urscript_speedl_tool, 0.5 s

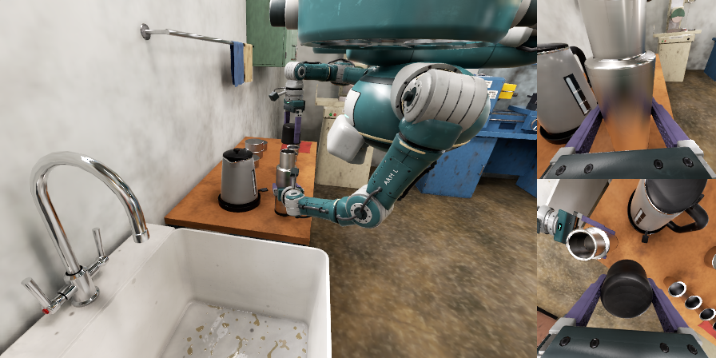R 92 268 905, 0 100 0, -38 0 93, 72. L 72 435 822, -6 25 97, 100 0 6, 72. Camera 1357, 1 44 90, 100 -2 0

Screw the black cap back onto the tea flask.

speedl(in_tool([0.000, 0.000, 0.000, 0.00, 0.00, 0.00]), a=5) # right
rq_move(56) # right
speedl(in_tool([-0.020, 0.000, 0.006, 0.00, 0.00, 0.00]), a=5) # left
rq_move(51) # left
